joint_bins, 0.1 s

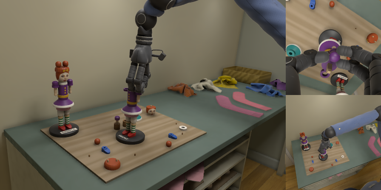R joints 131 13 -115 102 -65 35 82, 710 60 216, 2 3 -100, -12 99 3, 13, tips 0 -19 158, 15 16 160, -15 17 160. Torso joints 513. Camera 290 885 488, 42 -86 -30, -89 -46 6

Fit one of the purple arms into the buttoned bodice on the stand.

128 128 128 128 128 128 128 28 128 127 128 128 129 128 128 129 128 128
